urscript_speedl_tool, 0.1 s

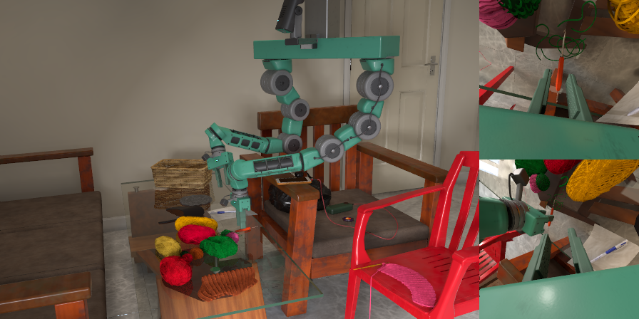R -86 598 1946, 14 86 -49, -83 37 42, 31. L -18 747 1845, 1 100 0, -36 0 93, 27. Base. Camera 767, -1 24 97, 100 3 0

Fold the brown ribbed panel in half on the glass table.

speedl(in_tool([0.000, 0.000, 0.000, 0.00, 0.00, 0.00]), a=5) # right
rq_move(179) # right
speedl(in_tool([0.006, -0.005, 0.061, 0.00, 0.00, 0.00]), a=5) # left
rq_move(189) # left
set_base([0.000, 0.000, 0.00])
